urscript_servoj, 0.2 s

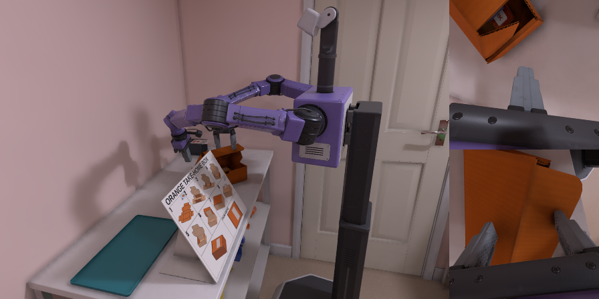R joints 104 17 72 83 -39 -96 6, 503 -17 192, -12 3 -99, -99 11 12, 84. L joints 107 32 58 72 -29 -77 58, 608 164 179, -1 -32 -95, -18 93 -31, 0. Torso joints 837. Base. Camera -133 1180 671, 45 -83 -34, -89 -46 -4
servoj([1.8099, 0.2883, 1.2537, 1.4402, -0.6781, -1.6683, 0.1058]) # right
rq_move(28) # right
servoj([1.8636, 0.5597, 1.0061, 1.2503, -0.5120, -1.3358, 1.0061]) # left
rq_move(255) # left
set_torso([0.837])
set_base([0.000, 0.000, 0.0000])

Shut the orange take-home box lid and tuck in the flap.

servoj([1.8101, 0.2888, 1.2537, 1.4407, -0.6799, -1.6674, 0.1055]) # right
rq_move(29) # right
servoj([1.7295, 0.4946, 1.0398, 1.0717, -0.4143, -1.3956, 1.0223]) # left
set_base([0.000, 0.000, 0.0003])
